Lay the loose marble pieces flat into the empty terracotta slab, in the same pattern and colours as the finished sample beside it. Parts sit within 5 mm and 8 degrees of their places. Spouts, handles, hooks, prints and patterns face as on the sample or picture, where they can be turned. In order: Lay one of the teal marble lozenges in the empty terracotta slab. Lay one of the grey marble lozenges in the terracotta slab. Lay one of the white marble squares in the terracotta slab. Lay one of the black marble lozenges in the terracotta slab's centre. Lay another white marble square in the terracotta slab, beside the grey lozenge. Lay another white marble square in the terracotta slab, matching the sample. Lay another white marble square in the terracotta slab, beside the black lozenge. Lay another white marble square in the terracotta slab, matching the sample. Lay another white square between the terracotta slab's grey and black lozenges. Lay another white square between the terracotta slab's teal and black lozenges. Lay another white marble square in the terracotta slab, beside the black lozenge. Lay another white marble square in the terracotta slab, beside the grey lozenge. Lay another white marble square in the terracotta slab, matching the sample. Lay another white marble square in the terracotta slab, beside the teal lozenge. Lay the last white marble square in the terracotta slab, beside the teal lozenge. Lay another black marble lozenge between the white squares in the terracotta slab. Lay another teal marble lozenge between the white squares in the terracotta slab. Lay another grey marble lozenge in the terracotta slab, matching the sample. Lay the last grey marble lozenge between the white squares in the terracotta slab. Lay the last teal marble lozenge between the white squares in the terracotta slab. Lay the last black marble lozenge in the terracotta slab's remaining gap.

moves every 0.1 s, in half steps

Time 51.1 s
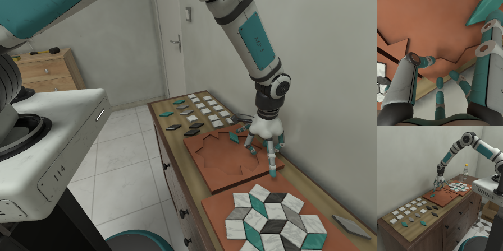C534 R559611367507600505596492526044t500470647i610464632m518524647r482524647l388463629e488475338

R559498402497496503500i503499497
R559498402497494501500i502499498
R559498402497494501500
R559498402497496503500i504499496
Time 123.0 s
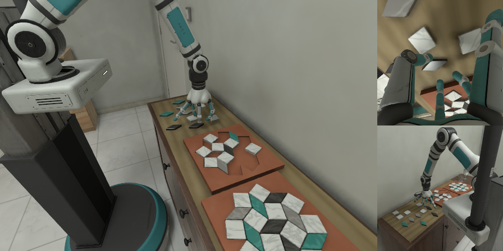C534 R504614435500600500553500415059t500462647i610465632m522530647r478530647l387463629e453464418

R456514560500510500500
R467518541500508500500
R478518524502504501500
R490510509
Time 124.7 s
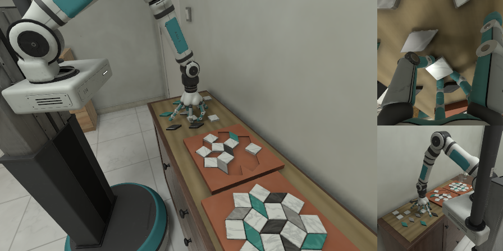C534 R497622446500600500548500412047t500468647i607465635m518526647r482526647l394465635e454469426

R497486497i494502505l504501503
R503472493501502498500i494502504l505502504
R508464484501504498500
R517464466500508500500i499500501m498494498r502494498l503501502
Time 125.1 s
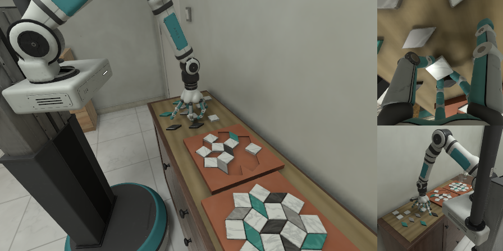C534 R498618444501600500546500411047t500469647i600468640m518526647r482526647l399467639e452466424

R530466449500514500500i497501502l500500499
R542470428500518500500
R552476415500518500500i499500500l502501501
R555484406500518500500i499500500l506502504
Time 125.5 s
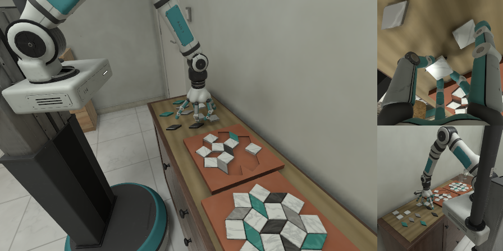C534 R507612430500600500535500406047t500469647i597469641m518526647r482526647l400468639e453463414

R559488402500520500500
R559492401500520500500i497501502m499494498r501494498
R559494401500520500500
R559498401498520499500
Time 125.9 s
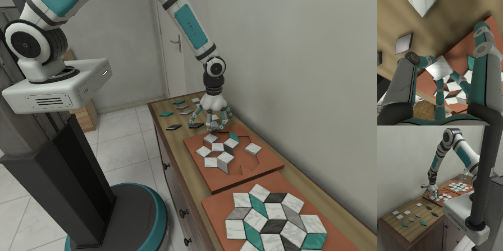C534 R520610408500600501520501402047t500468647i596469642m518526647r481525647l406470643e458467402

R559500401498520499500
R556502404498520499500
R555504407500520500500
R548506418501518498500
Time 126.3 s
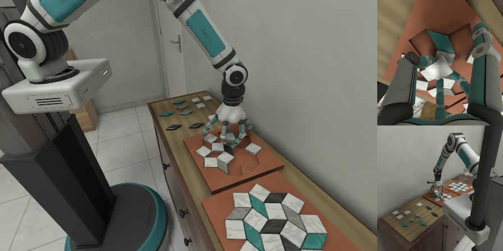C534 R533611386499600501505501400047t500468647i595469643m518526647r481525647l406470643e463474391

R541508432499516497500
R529510453498514499500
R515512472498510499500
R505506487
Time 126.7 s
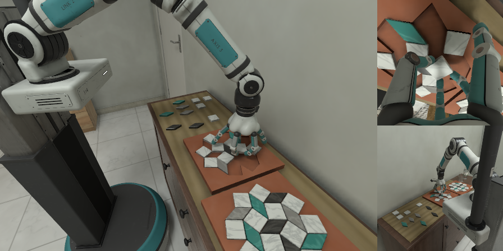C534 R540614375500600500494500400047t500468647i595469643m518526647r481525647l406470643e466481385

R501500496
hold
hold
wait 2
R496502499499498502500t500507498i501500499m500495499r500494499l500500499
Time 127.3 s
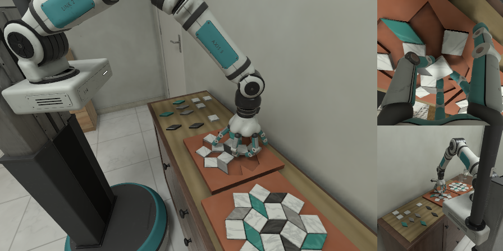C534 R540614374500600500494500400047t500468647i595469643m518526647r481525647l406470643e466482385

R496506499500496506500t500506498r500495499l499499499
R498512499i502499499l497499498
R498516499t500506498i503499498r500496499
R498514499l497499498
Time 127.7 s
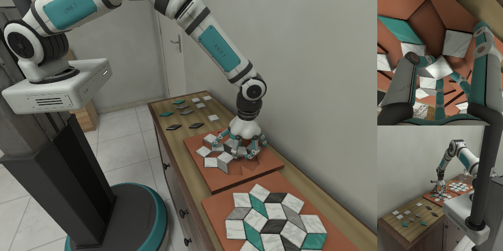C534 R540617374497600500496499400047t500468647i597469642m518526647r481525647l404469642e468485385

R496510499i502499498m500496499l497499498
Ri503499498l497499498
Rl497499498
hold
Ri501500499
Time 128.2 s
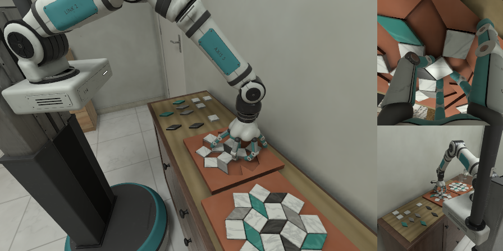C534 R540619374497600500496499400047t500468647i600468639m518526647r481525647l400468639e468486385

Rt500504498m500497499r500497499
R498500499t500501500m500499500r500499500
Rt500499500i500500501m500501500r500501500l501500500
Ri500500501m501501500r499501500
R498496499t500499500m501501500
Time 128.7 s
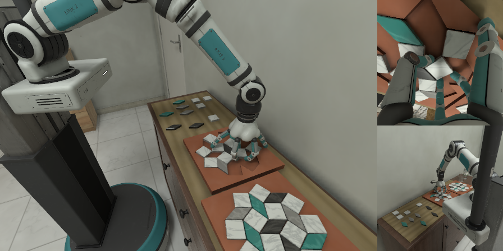C534 R540619374497600500496499400049t500467647i601467639m518527647r481526647l401468639e468486385

R498486499t500499500m501501500r499501500
R497474501t500497500i499500500m502502500r498502500
R497468507500498500500t500496500i504499497m503503500r497504500l496499498
R494470517500496500500i508497494l491497494
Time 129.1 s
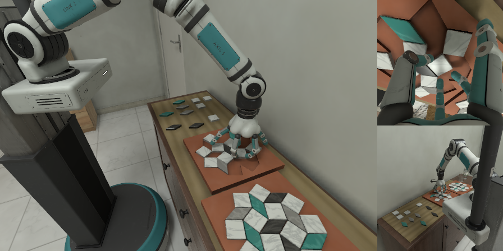C534 R540614375497600500496499400055t500464647i600467639m520529647r479528647l400467639e467483385

R489478534500494500500i510497492l490497493
R485490556500490500500t500500499i508497493
R480496580501488498500l494498495
R474498597501486498500
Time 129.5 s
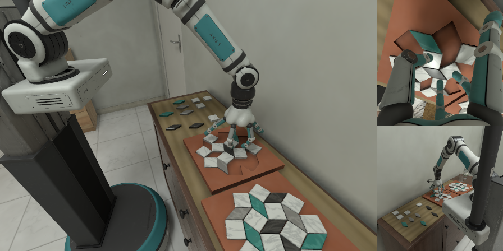C534 R537612387498600499503499400059t500462647i609465633m522530647r478531647l390464632e465478392

R470496606501486498500i504499496
R471498611501486498500
R470502613500484500500
R471506611502484501500
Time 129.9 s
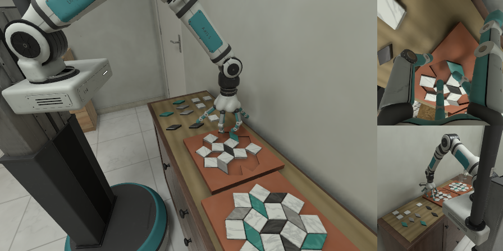C534 R531612412499600499515499401059t500463646i609465633m522530647r478531647l388463630e463474405

R471508609503486499500
R471508604503486499500
R474512591503486499500
R480516574503486499500
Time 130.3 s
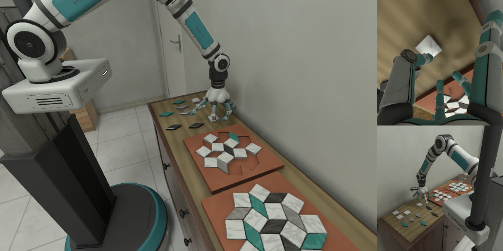C534 R525614435500600500526500403059t500462646i609465633m522530647r478531647l388463630e461475417

R484518552500490500500
R490516532500494500500
R495510513503496499500
R497502501
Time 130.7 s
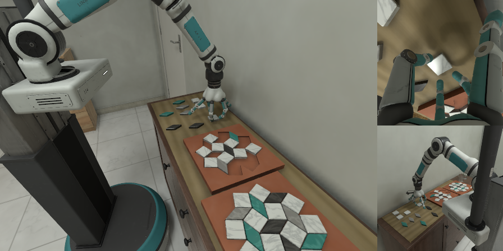C534 R523618444500600500532500405059t500462646i609465633m522530647r478531647l388463630e461478422

hold
hold
R499516497t500501500m499498499r502498499
R501532498t500505500m497495499r504495499
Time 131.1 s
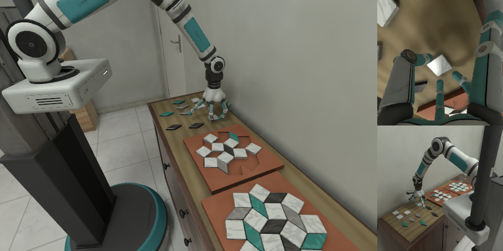C534 R523620444500600500532500405058t500463646i609465633m522530647r478530647l388463630e461479422

R501522498m497496500
R499504497500500500500t500505500m497496500r503496500
Rt500505500m498497500r502497500
Rt500499500m497496500r500501500
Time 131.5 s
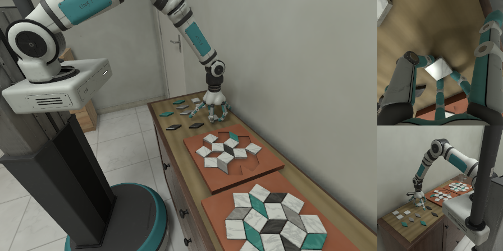C534 R524622444500600500532500405049t500467647i609465633m519526647r481526647l388463630e462481422

Rt500503499m499498499r501498499
Rt500506497i501500499m497496498r503496498l505502504
R496502499i498501502m498497498l506502505
R496500499t500506498i496501503l506502505
R496494499i496501503m498496499l506502505
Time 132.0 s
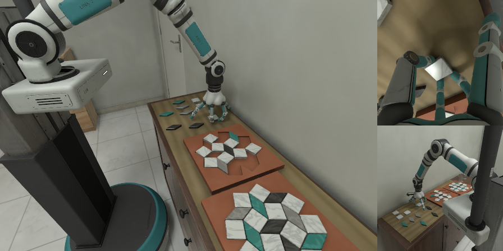C534 R524623444500600500532500405047t500468646i606466635m518526646r482526646l393465634e462481422

R497484497l506502505
R499472491500502500500i495501503r501496499l506502504
R500464478498504499500l506502504
R501462458498506499500i495502503l506502504
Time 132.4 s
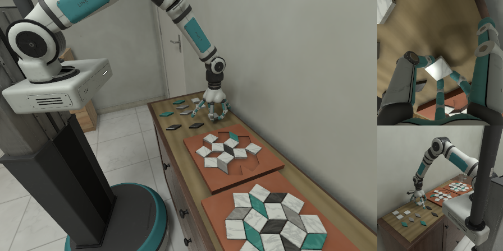C534 R524618442500600500530499405047t500468646i600467639m518526646r482526646l400468639e461477421

R505464438498508499500i495502503l506502504
R508470413498510499500i495502503m499496499
R508478394496512500500
R510482384496514500500
